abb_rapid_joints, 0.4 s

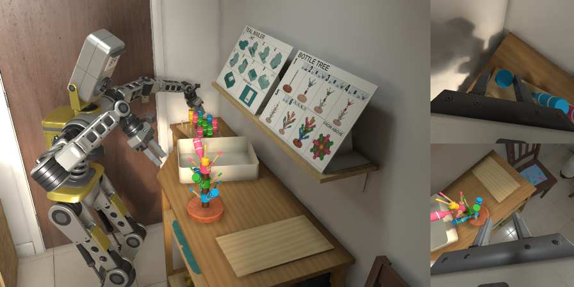R joints 130 70 -91 132 -89 90 62, 391 -250 374, 61 0 -79, -1 -100 0, 43. L joints 63 80 -84 36 -79 43 6, 361 812 88, 33 41 -85, 77 -63 0, 48. Torso joints 396. Base. Camera 706 -1365 1047, -10 88 -47, 99 12 1
T_ROB_R: MoveAbsJ [129.6,70.0,-91.2,132.0,-89.0,90.2,62.3], vmax, fine, tool0;
T_ROB_R: g_MoveTo 43.4;
T_ROB_L: MoveAbsJ [62.9,80.2,-84.0,36.1,-79.2,42.8,6.4], vmax, fine, tool0;
T_ROB_L: g_MoveTo 48.3;
Set_torso [395.9];
Set_base [0.0,0.0,0.0];

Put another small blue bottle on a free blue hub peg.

T_ROB_L: MoveAbsJ [62.7,79.4,-83.9,34.8,-78.7,42.7,5.7], vmax, fine, tool0;
T_ROB_L: g_MoveTo 27.3;
